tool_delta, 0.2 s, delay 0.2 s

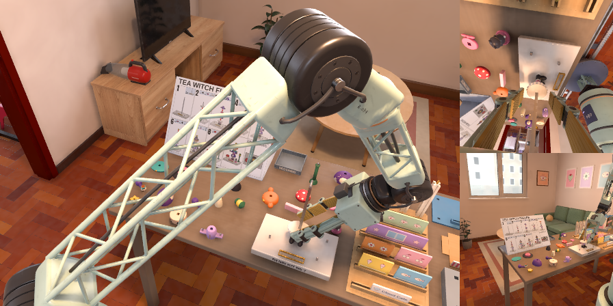R 241 851 650, -56 80 22, -38 -1 -93, 72. Camera 956, 2 66 75, 100 -3 0

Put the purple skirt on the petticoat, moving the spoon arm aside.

R472508494494501492499
